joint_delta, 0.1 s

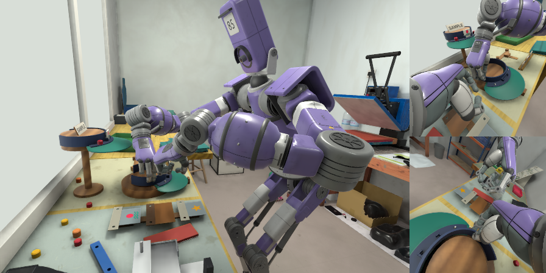R joints 91 9 -52 71 77 -85 -45, 535 64 66, -3 -5 -100, -10 99 -5, 0, tips 15 40 124, 23 54 126, 6 54 125, -10 43 56. L joints 79 65 -48 114 92 -59 14, 471 161 116, -23 -35 -91, -84 54 0, 3, tips 18 -34 106, 19 -60 107, 7 -44 74, -10 -40 66. Torso joints 368. Base. Camera 572 756 379, -30 -92 -24, -95 30 4

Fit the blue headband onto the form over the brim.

R499499500496500502494500t502517494i498490496m500493496r500500500 L500500500500500500500499t500500500i500501500m500500500r500500500 B500500500
